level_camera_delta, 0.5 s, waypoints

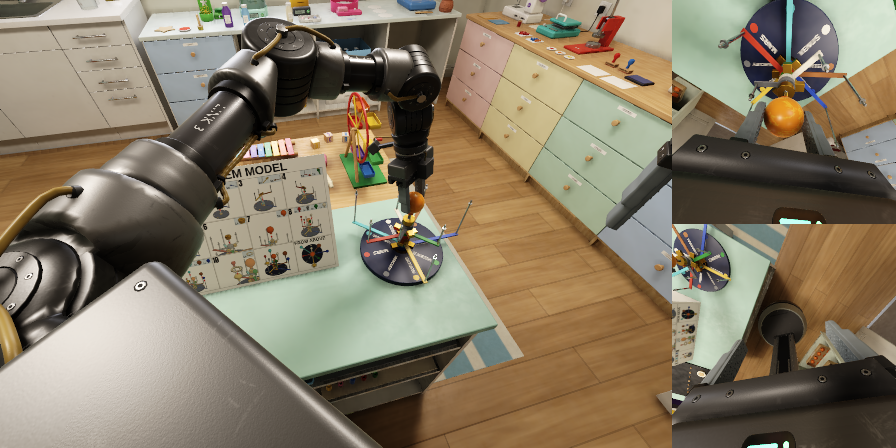R 327 211 167, 0 100 0, 81 0 -59, 110. L 182 489 512, 19 97 -18, 68 0 73, 50. Base. Head 36 48. Camera 683, 0 74 67, 100 0 0

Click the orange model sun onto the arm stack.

R500500500500500500500 L500503500500501500490 B500500500 E498499
